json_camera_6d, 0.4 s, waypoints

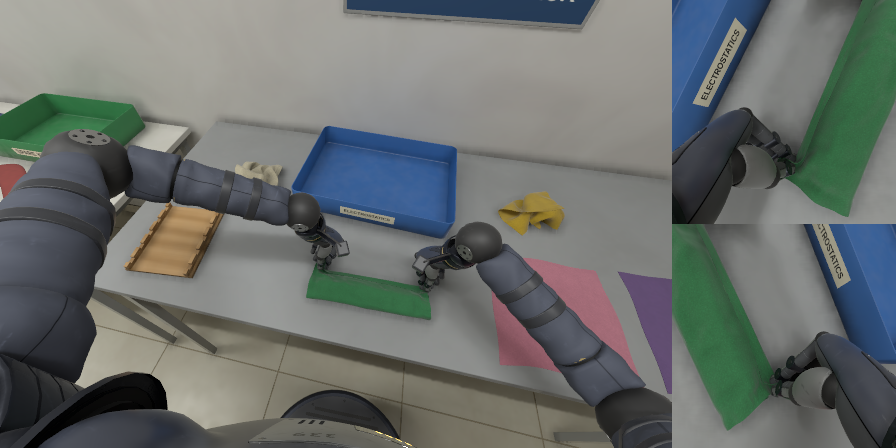R 221 149 660, 11 84 54, -32 -48 82, 0, tips 16 43 126, 24 52 126, 4 47 126, -13 47 122, -27 49 109. L -34 104 695, -24 78 58, -66 31 -69, 0, tips 14 -41 125, 20 -51 126, 4 -50 126, -12 -47 122, -28 -49 110. Base. Head 10 52. Camera 641, 0 -61 -79
{"right": {"position": [0.221, 0.149, 0.660], "rotation": [-0.941, 0.261, -0.215, -0.320, -0.480, 0.817], "gripper": 0.000, "thumb": [0.016, 0.043, 0.126], "index": [0.024, 0.052, 0.126], "middle": [0.004, 0.047, 0.126], "ring": [-0.013, 0.047, 0.122], "little": [-0.027, 0.049, 0.109]}, "left": {"position": [-0.034, 0.104, 0.695], "rotation": [0.716, 0.548, -0.434, -0.655, 0.312, -0.688], "gripper": 0.000, "thumb": [0.014, -0.041, 0.125], "index": [0.020, -0.051, 0.126], "middle": [0.004, -0.050, 0.126], "ring": [-0.012, -0.047, 0.122], "little": [-0.028, -0.049, 0.110]}, "base": [0.000, 0.000, 0.000], "head": [0.175, 0.909]}

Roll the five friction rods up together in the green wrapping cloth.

{"right": {"position": [0.223, 0.152, 0.665], "rotation": [-0.954, 0.238, -0.182, -0.264, -0.377, 0.888], "gripper": 0.000, "thumb": [0.017, 0.064, 0.117], "index": [0.020, 0.039, 0.121], "middle": [0.005, 0.041, 0.123], "ring": [-0.013, 0.047, 0.122], "little": [-0.027, 0.049, 0.109]}, "left": {"position": [-0.033, 0.108, 0.701], "rotation": [0.739, 0.532, -0.414, -0.595, 0.225, -0.772], "gripper": 0.000, "thumb": [0.017, -0.061, 0.117], "index": [0.020, -0.038, 0.120], "middle": [0.005, -0.045, 0.122], "ring": [-0.012, -0.047, 0.122], "little": [-0.028, -0.050, 0.110]}, "base": [0.000, 0.000, 0.000], "head": [0.177, 0.909]}
